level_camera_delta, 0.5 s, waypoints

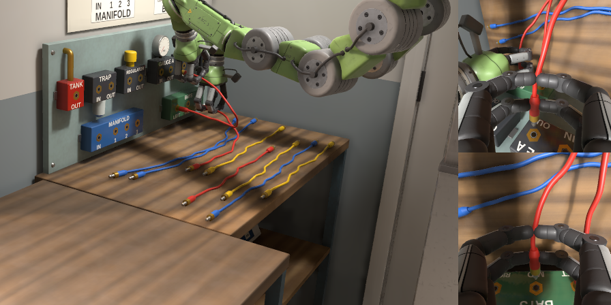R -12 536 1936, 0 100 -1, -45 -1 -89, 0, tips 18 -8 129, 18 7 130, -18 11 128, -18 -12 129. L -60 411 1836, 20 87 46, -42 50 -76, 0, tips 18 9 129, 18 -6 131, -18 -11 129, -18 12 128. Base. Camera 589, 3 32 95, 100 -9 0

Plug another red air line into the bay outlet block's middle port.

R487499505502502499500t500519486i500472477m500474480r500529479 L486499509499499498501t500482485i500528475m500527480r500474481
